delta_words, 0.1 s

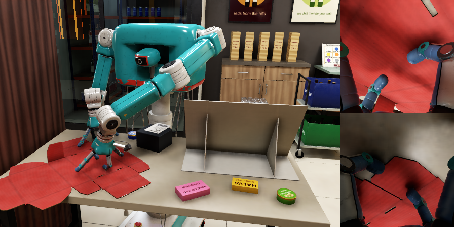R -318 531 1194, 8 99 -9, 67 -12 -73, 45, tips 0 -30 111, 95 0 110, 0 28 111, -96 0 109. L -260 522 973, -24 94 24, 64 34 -69, 40, tips 0 26 110, 94 0 111, 0 -28 111, -95 0 110. Base. Camera 535, 0 31 95, 100 -1 0

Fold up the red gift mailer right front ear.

R left 1 up 6 near 3 tipnear 4 tipright 3 close 2t500503500i502500499m500500500r498500498 L down 11 away 4 tipaway 2 cw 1 tipleft 1 open 5t500505503i503500497m500500500r498500498 B500500500
